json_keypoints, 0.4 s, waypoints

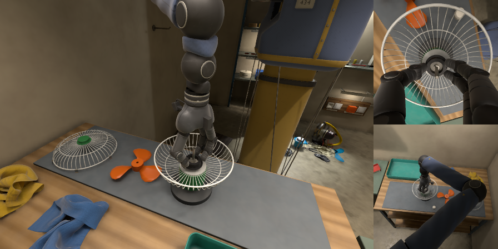R 776 -272 143, -1 1 -100, -91 41 1, 39, tips 0 -31 176, 15 30 178, -15 30 178. Base. Camera 1147 -139 490, -79 -34 -51, -41 91 4
{"arm": {"points": [776.9, -272.6, 262.6, 802.5, -284.1, 142.3, 748.9, -259.7, 143.0], "thumb": [0.0, -31.1, 176.0], "index": [15.2, 30.1, 177.6], "middle": [-15.2, 30.5, 177.9]}, "base": [0.0, 0.0, 0.000]}

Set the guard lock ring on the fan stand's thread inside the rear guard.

{"arm": {"points": [775.3, -273.3, 261.8, 784.4, -291.4, 141.5, 762.5, -253.5, 142.1], "thumb": [0.0, -14.8, 171.0], "index": [15.2, 18.8, 174.6], "middle": [-15.2, 15.7, 173.9]}}
